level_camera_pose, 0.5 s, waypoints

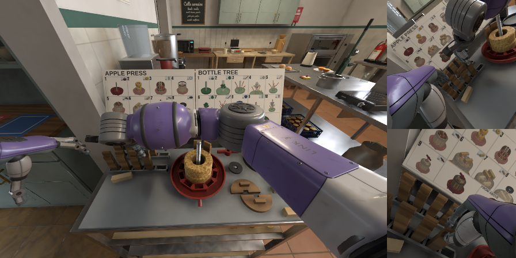R -195 385 348, 0 100 0, 4 0 100, 7, tips 15 36 125, 24 57 126, 6 58 125, -10 40 66. L -339 288 190, 0 100 0, -30 0 -95, 96, tips 15 24 116, 21 -118 116, 4 -118 118, -13 -119 114. Base. Head -12 38. Camera 518, 0 61 79, 100 0 0
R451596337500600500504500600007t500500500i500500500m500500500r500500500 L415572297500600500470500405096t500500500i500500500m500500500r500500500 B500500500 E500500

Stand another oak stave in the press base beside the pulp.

R453587336500600500502500600000t503523492i498490496m499490496r500500494 Lt499500500m499500500
